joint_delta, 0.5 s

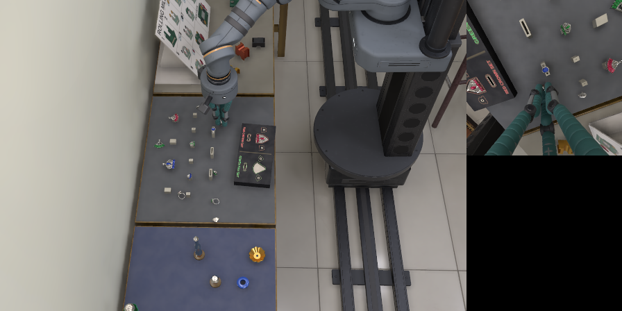R joints -1 -43 53 66 -20 72 99, 557 331 12, 1 0 -100, 96 27 1, 8. Torso joints 623. Base. Camera 470 1315 1345, 3 -54 -84, -100 -1 -3

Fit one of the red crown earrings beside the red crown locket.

R526450430550505474565493
